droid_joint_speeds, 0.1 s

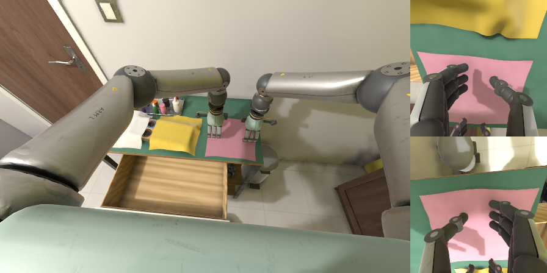R joints 92 22 -122 78 -60 9 -32, 592 -175 840, 0 0 -100, -100 2 0, 39, tips 0 -29 145, 23 27 147, 0 27 147, -23 27 147. L joints 84 0 -108 56 -71 5 -33, 599 -2 844, 0 -1 -100, 100 -3 0, 40, tips 0 30 145, 23 -28 147, 0 -28 147, -23 -28 147. Torso joints 775. Base. Head 5 56. Camera 128 5 1489, 55 5 -83, 9 -100 0

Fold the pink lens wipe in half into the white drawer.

[0.00, 0.00, 0.00, 0.00, 0.00, 0.00, 0.00, 0.69, 0.000, 0.000, 0.000, 0.000, 0.000, 0.000, 0.000, 0.000, 0.000, 0.000, 0.000, 0.000, 0.00, 0.00, 0.00, 0.00, 0.00, 0.00, 0.00, 0.68, 0.000, 0.000, 0.000, 0.000, 0.000, 0.000, 0.000, 0.000, 0.000, 0.000, 0.000, 0.000, 0.000, 0.000, 0.000, 0.00, 0.00, 0.00]
